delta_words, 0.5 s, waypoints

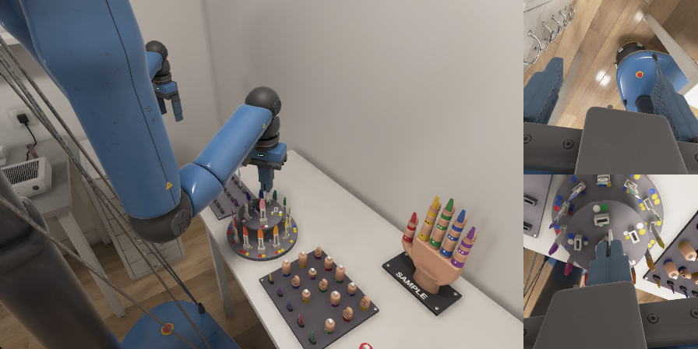R -11 480 625, 0 100 1, 92 1 -40, 2. L -370 461 1067, 0 100 0, 76 0 -65, 94. Base. Camera 634, -3 58 81, 100 5 0

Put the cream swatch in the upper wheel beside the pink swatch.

R right 21 down 4 near 24 ccw 17 close 2 L right 0 tipaway 0 open 1 B500500500
